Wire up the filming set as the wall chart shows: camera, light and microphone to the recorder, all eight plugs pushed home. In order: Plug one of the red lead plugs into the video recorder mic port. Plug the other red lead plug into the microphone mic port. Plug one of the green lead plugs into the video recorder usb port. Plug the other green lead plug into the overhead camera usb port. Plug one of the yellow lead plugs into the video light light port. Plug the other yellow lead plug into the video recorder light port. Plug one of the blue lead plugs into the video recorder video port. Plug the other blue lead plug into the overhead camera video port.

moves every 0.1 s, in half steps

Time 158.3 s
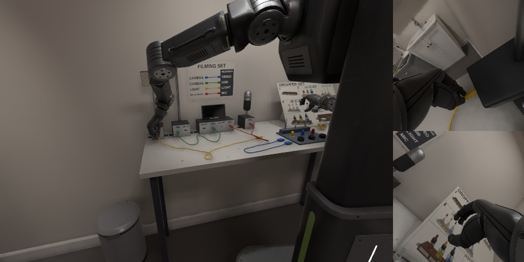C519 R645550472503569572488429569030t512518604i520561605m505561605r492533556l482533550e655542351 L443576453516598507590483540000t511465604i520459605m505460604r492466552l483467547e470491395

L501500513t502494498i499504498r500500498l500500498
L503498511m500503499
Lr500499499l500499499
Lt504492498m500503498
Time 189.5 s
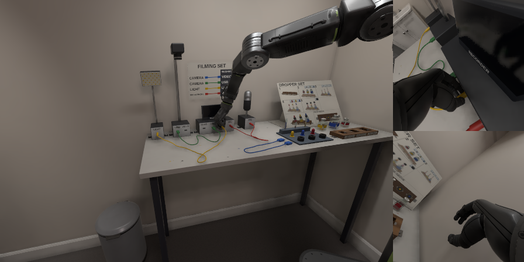C519 R749550434527569567511429569030t512518604i520561605m505561605r492533556l482533550e717542317 L534575477530593520591466522006t510468604i519451605m503449605r491464547l482465543e551484412

Lt500501500i500499500m500499500
L504498498500500500500t500501500i500499500m500498500
Lt500501500i500498500m500498500
Lt500503500i500498500m500498500
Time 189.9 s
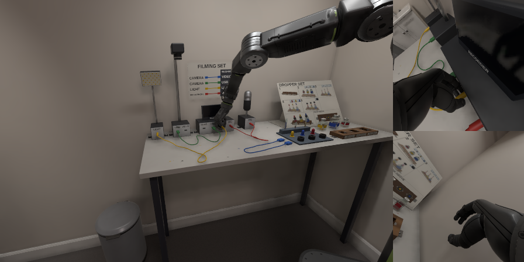C519 R749550434528569567512429569030t512518604i520561605m505561605r492533556l482533550e718542317 L534576478530593520591466522010t510471604i519448605m503447606r491464547l482465543e551484412

L504500490496494500500t501506500i500495500m500496500r500501503l500501503
L505502482492490497500t502506500i500495500m501496499
L506502475490486496500i501497500m502498499r500502506l500502505
L506502471488484497500i501500500m502500500r500500503l500501503
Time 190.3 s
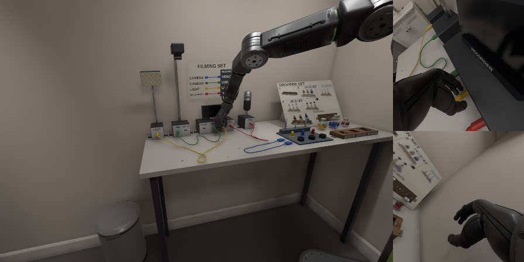C519 R749550434527569567512429569030t512518604i520561605m505561605r492533556l482533550e718542317 L534576476530593518590466526020t511476604i519443605m504443605r491465550l481466545e551484412

L506502471488484497500r500500503l500500502
L506502471488484497500t501500500r500500502l501500501
Ll501500501
L503500488495494497500t501500501l501500501
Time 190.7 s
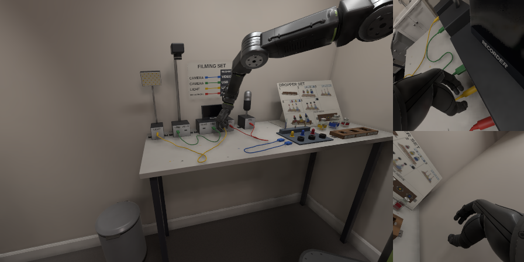C519 R749550434527569567511429569030t512518604i520561605m505561605r492533556l482533550e718542317 L535577471531594515587466537021t512477604i520444605m505444605r491466554l482467548e551484412

Lr500500501l500500501
Ll500500501
hold
Lr500501501
Lt500494500i500504500m500505500
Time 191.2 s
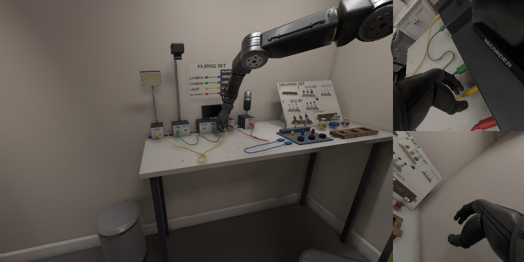C519 R749550434527569567511429569030t512518604i520561605m505561605r492533556l482533550e718542317 L535577471532594514586465538021t513477605i520444605m505444605r491466555l482467549e551484412

hold
L501496498t500494500i500504500m500505500
Lt500494500i500504500m500505500
Lt500495500i500504500m500505500
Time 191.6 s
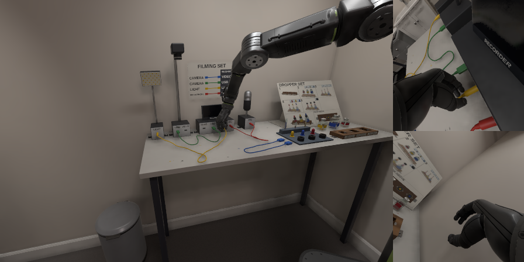C519 R749550434527569567511429569030t512518604i520561605m505561605r492533556l482533550e718542317 L535577471532594514586465538010t513471605i520448605m505449605r491467556l482467550e551484412

Lt500494500i500504500m500505500
Lt500499499i500504500m500506499
Li500505500m500506499
Li500505500m500507499
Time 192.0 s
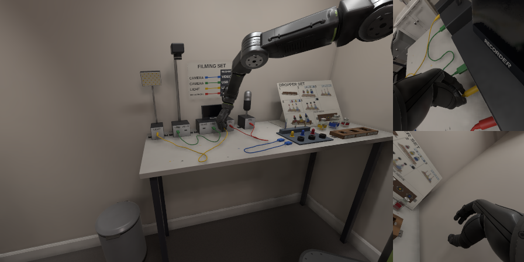C519 R749550434527569567511429569030t512518604i520561605m505561605r492533556l482533550e718542317 L535577471532594514586465538003t513470605i520454605m506454606r491467556l482467550e551484412

Li499505500m500506500
L501498498t500498500i499500500m500507500
Lt500493499i499503499m499503498
Lt501487496i499505498m499505496r500499498l501500499
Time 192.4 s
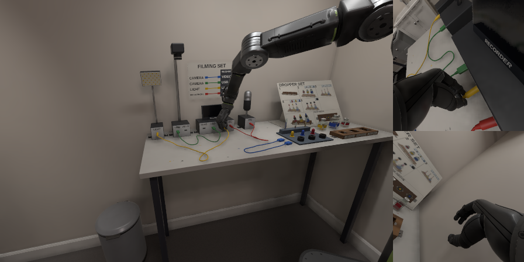C519 R749550434527569567511429569030t512518604i520561605m505561605r492533556l482533550e718542317 L535577471532594514586465538002t513472606i520456606m506458607r491467556l482467550e551484412

Lt501482494i498508497m499507495r500500497l501500498
hold
Lr500500498l500500498
Lr500500498l500500498
Lr500500498
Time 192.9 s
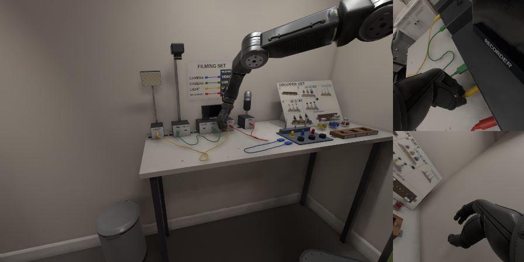C519 R749550434527569567511429569030t512518604i520561605m505561605r492533556l482533550e718542317 L535577471532594514586465538000t513470605i520456606m507458606r492466552l482467547e551484412

Lr500500498l500500498
hold
L500496500r500500498l500499498
L499496502
L500498504
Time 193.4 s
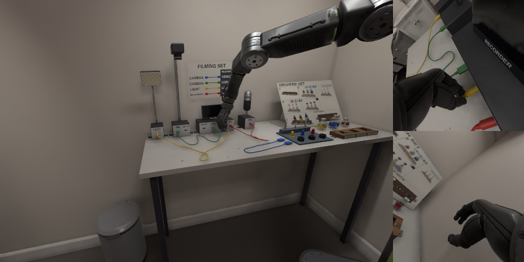C519 R749550434527569567512429569030t512518604i520561605m505561605r492533556l482533550e718542317 L535576471532594514586465538000t512470605i520456606m507458606r492467549l482466544e551484412

L498498506r500499498l500499499
L500498507
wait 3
L500498507r500499500
L499498509
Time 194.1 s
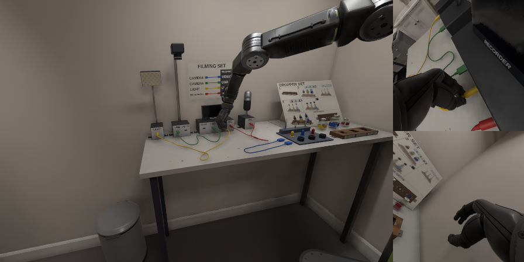C519 R749550434527569567511429569030t512518604i520561605m505561605r492533556l482533550e717542317 L535576471532594514586466538000t512469605i519456606m507458606r492466548l482465543e551484412

L498498511
L500498512
L500498514r500499499
L500500514
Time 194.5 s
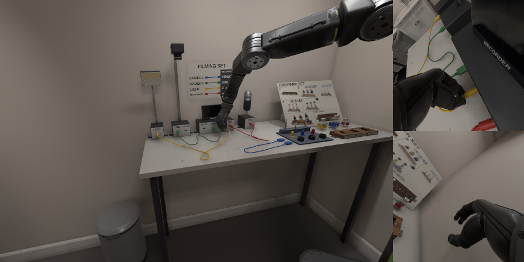C519 R749550434527569567511429569030t512518604i520561605m505561605r492533556l482533550e718542317 L535576471532594514586466538000t511469605i519456606m507459605r492465548l482465543e552485413

L500500514
hold
hold
hold
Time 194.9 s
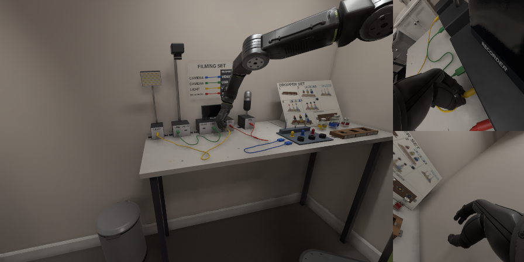C519 R749550434527569567511429569030t512518604i520561605m505561605r492533556l482533550e717542317 L535576472532594514586466538000t511469605i519456606m507459605r492464547l482465543e552485413

hold
L501498503499502502500t503485495
L499498497497506501500t502492497i500502499m499501498r500501501l500500501
L500498496t501505499i501489501m499489500r500502505l501503503
Lt501513500i502484500m500482500l501502506
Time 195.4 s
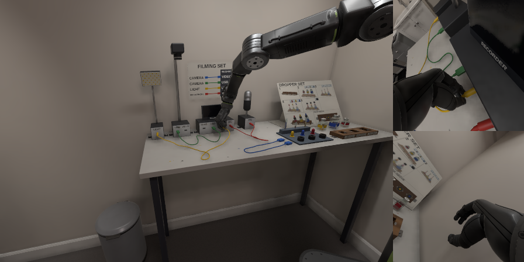C519 R749550434527569567512429569030t512518604i520561605m505561605r492533556l482533550e717542317 L534576472532594512587466537000t512469605i520455606m507457605r492465548l482465544e552485413

L501498498500502500500t501515500i500485500m499481500l500501504
Li499490499r500500502l500500502
Lt500505500m499495500r500500502l500500502
hold
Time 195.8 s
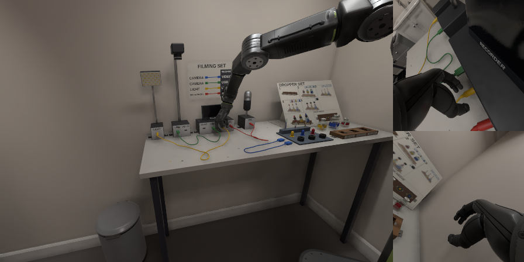C519 R749550434528569567512429569030t512518604i520561605m505561605r492533556l482533550e718542317 L534576472532594512587466536033t513484604i520438605m505437605r492466553l482467549e552485413

L500492496r500500502
L498486492
L495476490r500500502
L491466485
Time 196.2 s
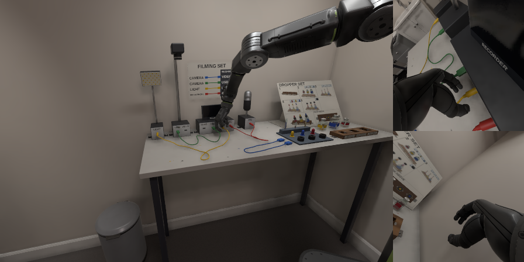C519 R749550434527569567511429569030t512518604i520561605m505561605r492533556l482533550e718542317 L534575471532594512587466536034t513484605i520438605m505437605r492466555l482467550e551483412

L489454479
L488446474
L487440464
L492440457500502500500
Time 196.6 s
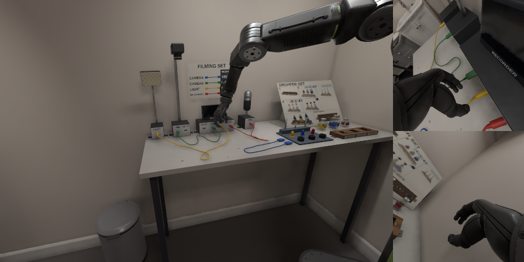C519 R749550434527569567511429569030t512518604i520561605m505561605r492533556l482533550e718542316 L532567468532594512587466536034t513484605i520438605m505437605r492466556l482467550e548477407

L510454466501512503500
L529472480502522504500
L552486493503536507500
L568494500505546508500
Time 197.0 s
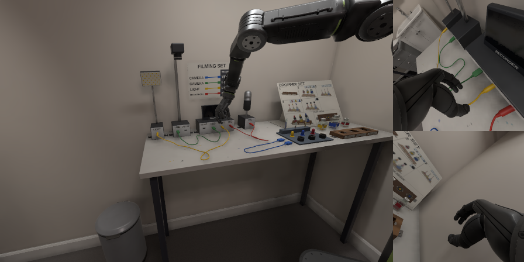C519 R749550434528569567511429569030t512518604i520561605m505561605r492533556l482533550e718542317 L535561464530595510591468526034t513484605i520438605m505437605r492466556l482467550e545470403

L583494503505556510500
L595494503507562511500
L602494503509568513500
L607494503509570513500
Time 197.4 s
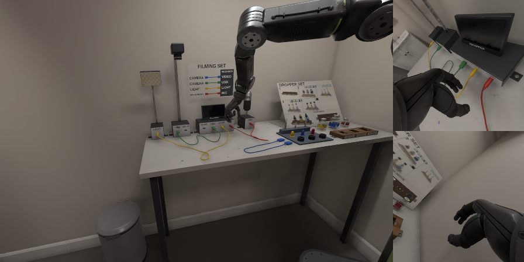C519 R749550434528569567512429569030t512518604i520561605m505561605r492533556l482533550e718542317 L547561464527596504596473499034t513484605i520438605m505437605r492466556l482467550e545468402

L607494503509570513500
L607494503509570513500
L607494503509570513500
L607494503509572513500
